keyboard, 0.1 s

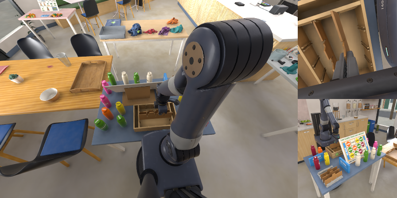R 78 618 286, 1 99 -12, 9 -12 -99, 3. Base. Head -6 57. Camera 1602, 0 84 54, 100 0 0

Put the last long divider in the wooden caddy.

> s1 i1 x3
